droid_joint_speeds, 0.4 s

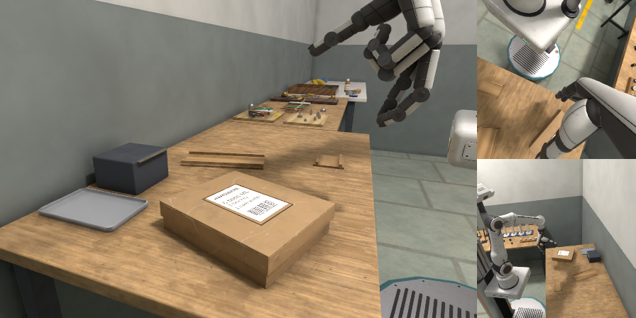R joints -59 2 115 -22 72 -143, 344 360 243, 63 5 -77, -77 -4 -64, 136, tips 22 -16 175, 33 146 178, 9 149 178, -14 57 93, -30 55 85. Torso joints 500. Base. Camera 202 903 283, 54 -78 -33, -82 -57 1

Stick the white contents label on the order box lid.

[-0.05, -0.15, 0.14, -0.06, -0.04, 0.04, 0.00, 0.000, 0.000, 0.000, 0.000, 0.000, 0.000, 0.000, 0.000, 0.000, 0.000, 0.000, 0.000, 0.000, 0.000, 0.000, 0.000, 0.000, 0.000, 0.000]
